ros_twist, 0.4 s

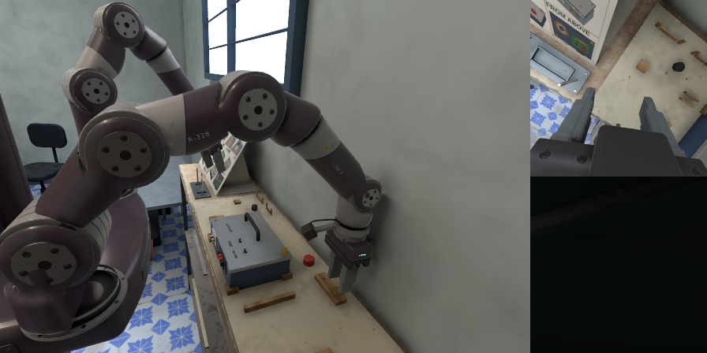R 539 -202 911, 0 1 -100, -8 -100 -1, 34. L 372 329 1008, 28 14 -95, 42 -91 -1, 60. Base. Camera 196 -556 1336, 36 85 -38, 93 -37 5

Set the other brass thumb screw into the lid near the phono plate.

right_twist: {linear: {x: 0.001, y: -0.003, z: -0.006}, angular: {x: 0.01, y: 0.02, z: 0.04}}
right_gripper: {position: 0.034}
left_twist: {linear: {x: -0.001, y: 0.000, z: 0.000}, angular: {x: 0.00, y: 0.00, z: 0.00}}
left_gripper: {position: 0.060}
cmd_vel: {linear: {x: 0.000, y: 0.000}, angular: {z: 0.000}}
